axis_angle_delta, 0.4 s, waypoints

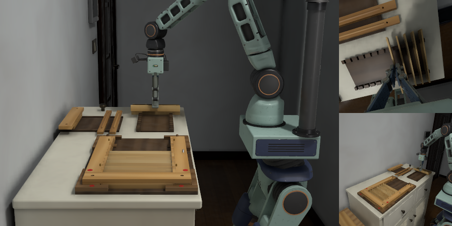R 419 -187 52, 0 0 -100, 0 -100 0, 4. Base. Camera 389 1626 480, -1 -97 -25, -100 1 1

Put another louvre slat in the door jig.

position: 0.4 5.7 3.5; rotation: 1.00 0.01 -0.01 5.4; gripper: 0.0
base: 0.0 0.0 0.0
